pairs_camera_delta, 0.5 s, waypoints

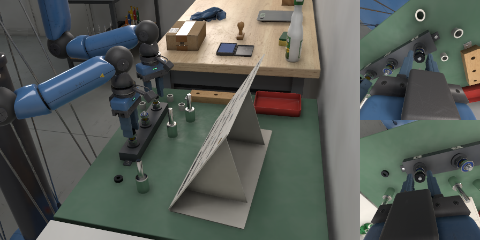R -147 28 1056, 7 84 54, 31 -53 79, 34. L -88 -89 1232, 7 84 54, 82 -36 44, 33. Base. Camera 669, -7 -84 -54

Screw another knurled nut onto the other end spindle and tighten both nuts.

R: position x=+0 y=+0 z=+0 rotation rx=-2.0 ry=-24.3 rz=-15.5 grip=-34 | L: position x=+0 y=-1 z=+0 rotation rx=-2.4 ry=-24.4 rz=-15.6 grip=-33 | base forward=+0 left=+0 turn_left=+0.0
